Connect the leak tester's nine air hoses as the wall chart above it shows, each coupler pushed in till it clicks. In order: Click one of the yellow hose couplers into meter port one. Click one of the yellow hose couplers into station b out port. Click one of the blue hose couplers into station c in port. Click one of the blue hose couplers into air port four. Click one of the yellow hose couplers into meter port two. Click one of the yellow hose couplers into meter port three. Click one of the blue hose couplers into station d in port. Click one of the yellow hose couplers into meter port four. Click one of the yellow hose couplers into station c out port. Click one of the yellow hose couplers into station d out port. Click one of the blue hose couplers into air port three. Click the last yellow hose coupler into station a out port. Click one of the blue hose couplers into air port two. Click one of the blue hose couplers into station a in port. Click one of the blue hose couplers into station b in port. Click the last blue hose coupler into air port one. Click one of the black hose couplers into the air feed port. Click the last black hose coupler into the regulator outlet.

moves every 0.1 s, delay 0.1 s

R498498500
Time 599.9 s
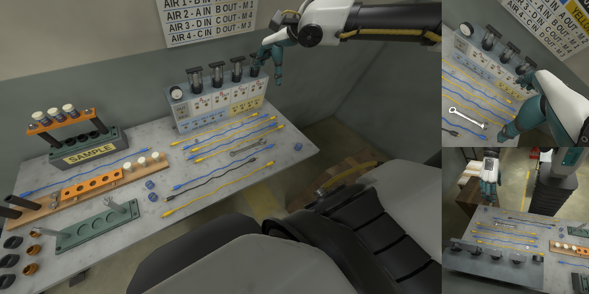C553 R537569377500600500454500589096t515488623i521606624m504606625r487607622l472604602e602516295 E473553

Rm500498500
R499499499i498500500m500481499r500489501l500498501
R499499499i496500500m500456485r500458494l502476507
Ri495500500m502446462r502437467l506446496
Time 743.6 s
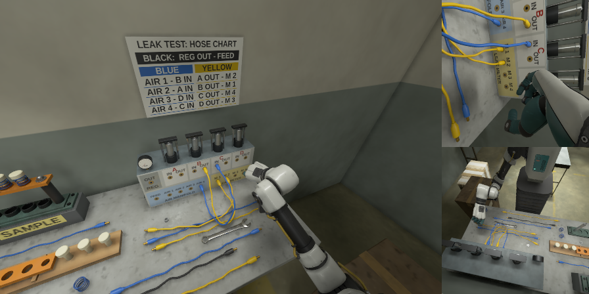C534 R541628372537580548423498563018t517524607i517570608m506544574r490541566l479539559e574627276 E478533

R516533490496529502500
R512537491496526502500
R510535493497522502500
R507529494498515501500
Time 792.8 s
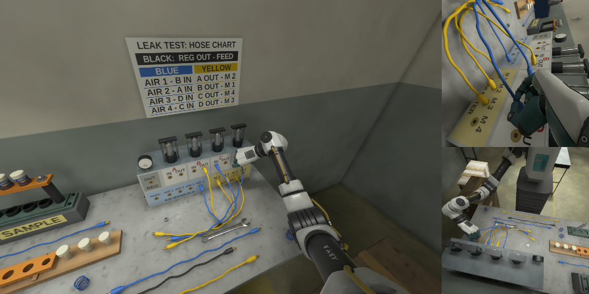C534 R521629402476579556408500461000t519538603i520553605m507545562r490543556l478542551e560608312 E478533

hold
R496497507
R498498502
R500498498
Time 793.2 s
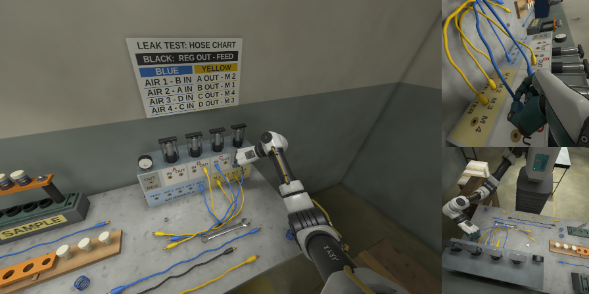C534 R522629402476579557408500461000t519538603i520553605m507545562r490543556l478542551e560608312 E478533

R501499495
R501499496t503523485i505479484
Rt503522486i505480485
Rt503523485i505479484m500500501
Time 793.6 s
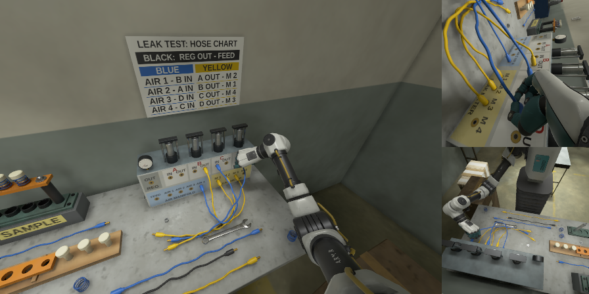C534 R523628399476579557408500462000t519538605i519551606m507545562r490543556l478542551e564609308 E478533

R500499498t503522486i505480485
Rt502518489i504483488m500500499r500500499
Rt501516491i503485490m499500500r500499500
Rt500506497i501496496m500501503r500498504l501499503
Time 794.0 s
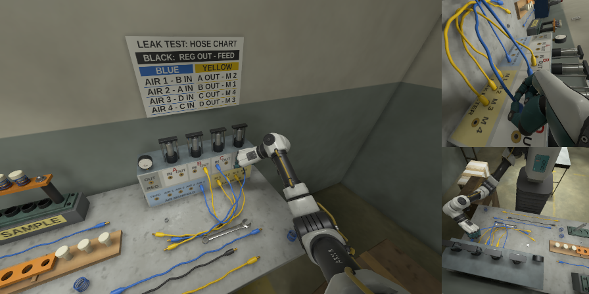C534 R523628399476579557408500462000t518538605i519552607m507545562r490543556l478542551e564609308 E478533

Rt500495501i499510500m500499509r500497509l501497505
Rt499490501i498514500m500499507r500499506l501498507
Rt499487502i498514501r500500503
Rt500492501i499507501m500500502r500500502l500500503
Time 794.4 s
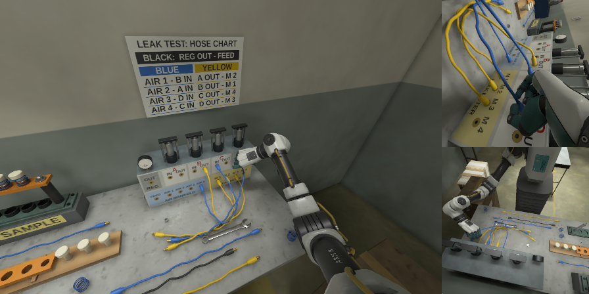C534 R523629399476579556408500461007t517532606i518563607m506544570r490541563l479539557e564609308 E478533

Rt500498500i500501500m500500504r500500502l500500502
Rr500500502
hold
Rm500500501
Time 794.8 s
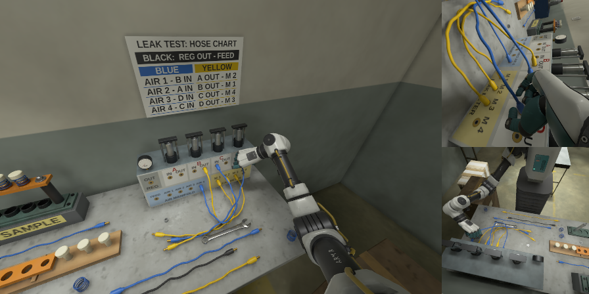C534 R523629399476579557408500461013t517527607i517566608m506544574r490541565l479539560e564609308 E478533

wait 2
R500495497
R501491495
R503483491
R504475487t499496500i499504500
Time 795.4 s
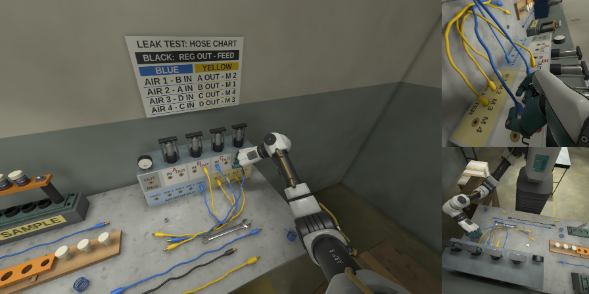C534 R523627398476579557408500461013t517527607i518566608m506544574r490541566l479539560e565609307 E478533

R506468481
R508465477t500497500
R507471480
R504479486
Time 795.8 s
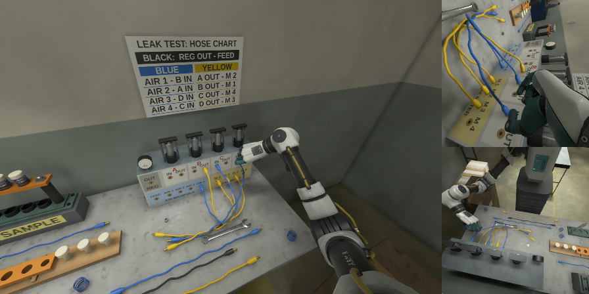C534 R526615391477579557408500462018t517524607i517570608m506544574r490541566l479539560e574606305 E478533

R501489492
hold
hold
hold
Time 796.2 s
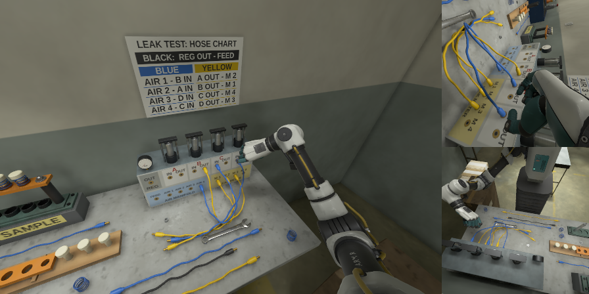C534 R527611388476579557408500461019t517524607i517570608m506544574r490541566l479539560e579604304 E478533

B499503500
B497511500
B494522500
R496496496 B490534500
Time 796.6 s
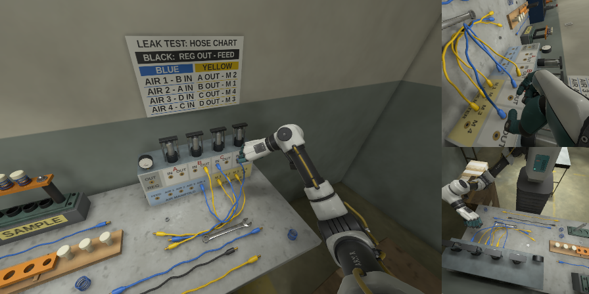C534 R526612388476579556408499461019t517524607i517570608m506544574r490541566l479539560e578604303 E478533

B488543500
B486550500
B485553500
B484554500
